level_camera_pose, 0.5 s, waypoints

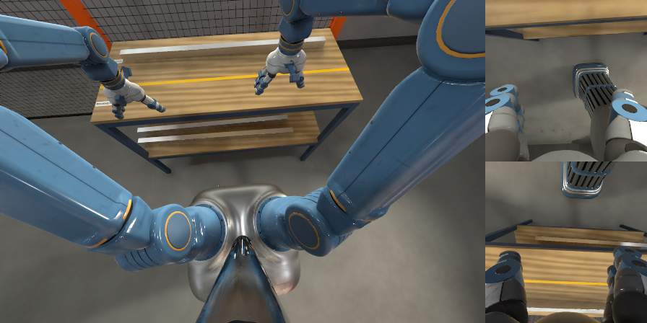R 121 399 425, 0 100 0, -99 0 -10, 115, tips 0 -72 116, 15 70 117, -15 70 117. L -365 468 380, 0 100 0, 99 0 10, 115, tips 0 72 116, 15 -71 117, -15 -71 117. Camera 1135, 0 93 36, 100 0 0
R530600356500600500401500490115t500500500i500500500m500500500 L409617345500600500599500510115t500500500i500500500m500500500

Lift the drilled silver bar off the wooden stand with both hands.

R530632356 L409649345500600500600500510115
